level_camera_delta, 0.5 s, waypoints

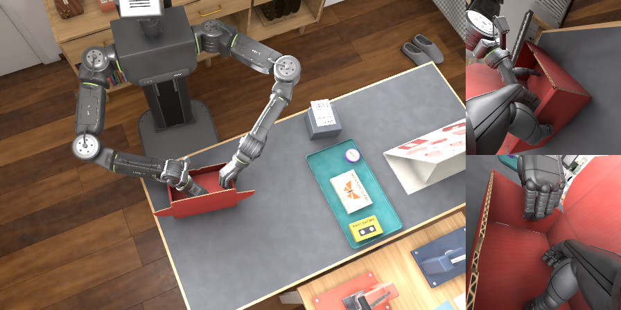R -85 1426 382, 1 100 -1, 87 -1 -49, 65, tips 9 -2 104, 18 76 105, 3 75 104, -10 78 102, -23 78 91. L 26 1397 433, 16 93 -34, 94 -4 33, 14, tips 11 -27 104, 17 -53 104, 4 -54 105, -11 -53 102, -23 -52 92. Base. Camera 1440, 2 93 36, 100 -3 0

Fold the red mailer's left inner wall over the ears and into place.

R500511501501500501498t503504501i500501500m500502501r500499500l499501500 L503499499489500529486t506465481i500513495m500509497r501504499l500499500
